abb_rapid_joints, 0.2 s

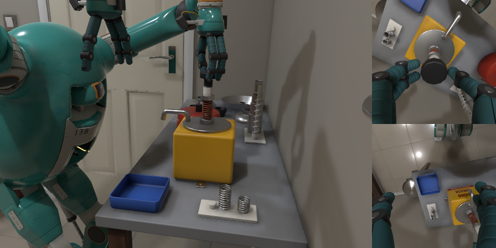R joints 142 79 -68 123 132 -103 -7, 328 -169 301, 0 -1 -100, 0 100 -1, 126, tips 0 -75 146, 12 74 147, -12 74 147. L joints 135 35 -70 71 -74 106 -164, 517 -21 268, 1 0 -100, -60 80 0, 44, tips 0 31 145, 12 -30 147, -12 -30 147. Torso joints 385. Camera 690 -731 368, -29 91 -31, 95 31 1
T_ROB_R: MoveAbsJ [142.1,78.9,-67.7,123.3,132.0,-103.3,-6.9], vmax, fine, tool0;
T_ROB_R: g_MoveTo 126.1;
T_ROB_R: Set_thumb [0.0,-74.9,145.6];
T_ROB_R: Set_index [11.5,73.6,146.7];
T_ROB_R: Set_middle [-11.5,73.6,146.7];
T_ROB_L: MoveAbsJ [134.7,34.9,-70.1,70.6,-73.7,105.6,-163.9], vmax, fine, tool0;
T_ROB_L: g_MoveTo 44.4;
T_ROB_L: Set_thumb [0.0,31.2,145.5];
T_ROB_L: Set_index [11.5,-30.1,146.6];
T_ROB_L: Set_middle [-11.5,-30.4,146.7];
Set_torso [385.2];

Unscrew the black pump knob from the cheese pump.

T_ROB_L: MoveAbsJ [134.7,34.8,-70.1,70.5,-73.7,105.5,-164.0], vmax, fine, tool0;
T_ROB_L: g_MoveTo 44.5;
T_ROB_L: Set_thumb [0.0,31.4,145.5];
T_ROB_L: Set_index [11.5,-30.3,146.6];
T_ROB_L: Set_middle [-11.5,-29.9,146.7];
